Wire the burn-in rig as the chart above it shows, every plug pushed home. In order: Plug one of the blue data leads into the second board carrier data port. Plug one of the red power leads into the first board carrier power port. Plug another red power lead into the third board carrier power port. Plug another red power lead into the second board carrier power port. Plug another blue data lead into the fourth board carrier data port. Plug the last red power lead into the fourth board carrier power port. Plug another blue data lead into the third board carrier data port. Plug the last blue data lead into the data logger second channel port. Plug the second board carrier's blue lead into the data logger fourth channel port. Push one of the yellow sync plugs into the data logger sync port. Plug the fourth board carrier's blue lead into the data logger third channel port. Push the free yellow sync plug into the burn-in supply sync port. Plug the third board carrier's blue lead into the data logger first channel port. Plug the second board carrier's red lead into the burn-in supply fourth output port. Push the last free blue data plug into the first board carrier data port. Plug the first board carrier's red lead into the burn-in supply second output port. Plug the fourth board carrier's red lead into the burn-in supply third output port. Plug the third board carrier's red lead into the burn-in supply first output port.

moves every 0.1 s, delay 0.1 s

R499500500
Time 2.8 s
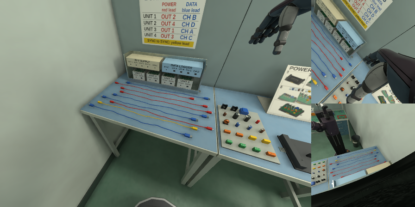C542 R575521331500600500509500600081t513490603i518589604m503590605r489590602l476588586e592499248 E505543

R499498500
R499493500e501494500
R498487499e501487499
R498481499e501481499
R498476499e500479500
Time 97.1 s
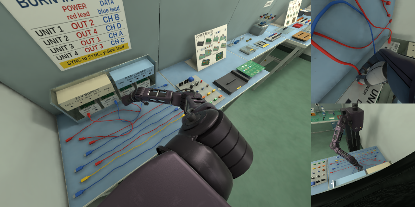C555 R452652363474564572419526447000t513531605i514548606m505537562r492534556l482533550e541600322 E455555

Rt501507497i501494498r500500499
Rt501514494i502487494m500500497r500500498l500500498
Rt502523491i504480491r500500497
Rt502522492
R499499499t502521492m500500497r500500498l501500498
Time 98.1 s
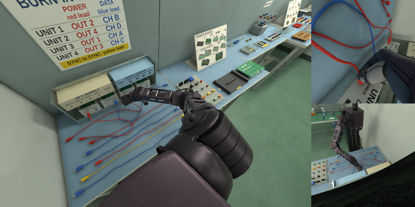C555 R451652364474565572419526447000t514533605i513547606m505537556r492533551l483533546e539600323 E455555

R493499510m500500498r500500498l500500498
R493499512
R492499513
R493500512m500501498r499501499l500501499
R493500512
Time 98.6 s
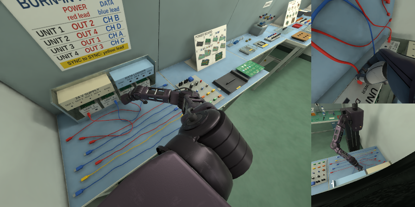C555 R450651366474565571419526447000t515532605i514546605m505537554r492533549l483533544e537599325 E455555

hold
R495500509
R497500506r500501499l500501500
R499501502
R500501499
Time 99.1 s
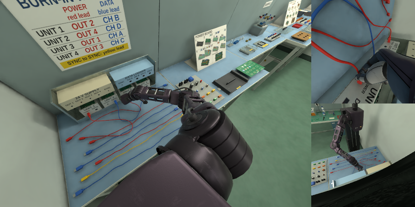C555 R451651365474565572419526447000t515532605i514546606m505538553r492535548l482535543e538599324 E455555

R500501499
hold
hold
Rr500501500
R499499499t500513495i502488495m500500502r500500501l500500501
Rt499499498i500502498m500499506r500500503l501498503
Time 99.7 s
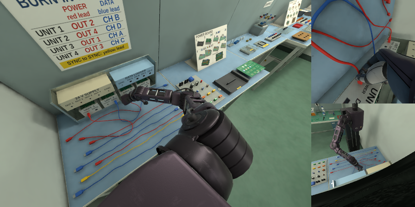C555 R451651364474564572419526447000t514533605i513547606m505538553r492535548l482535543e540599322 E455555

Rt499489499i499511499r500499507l501498506
Rt499487500i499512500m500499507r500499506
Rt499487500i499511501
Rt500494500i500505501m500499503r500500502
Ri500501500l500500501
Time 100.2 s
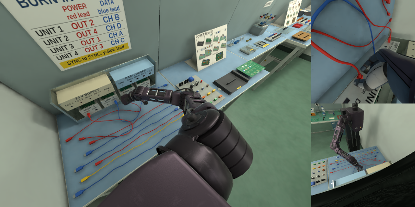C555 R451651364474564572419526447016t512519604i513559605m505537562r492534555l483533549e540599322 E455555

R500499498t500501500m500500501
R502497493
R507493487
R516489481501502500500
R525487478501506500500e530502488
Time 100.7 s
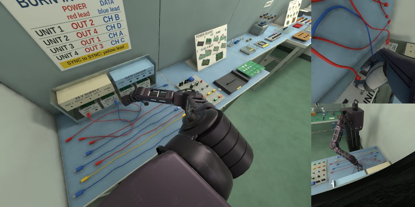C555 R455648359475564572419526448015t513520604i513559605m505537562r492534555l482533550e545599321 E455555

R534490488501512499500e531503485
R540494500502516498500e529502485
R540497508502518499500
R539498510502518499500
R537499510502518500500
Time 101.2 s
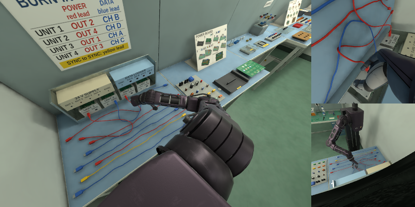C555 R473645359494563578409528470015t513520604i513559605m505537562r492534555l482533550e557600315 E455555

R535499510501519501500
R534499510501519501500
R532499511501518501500
R531500511501518502500
R530500511500518503500
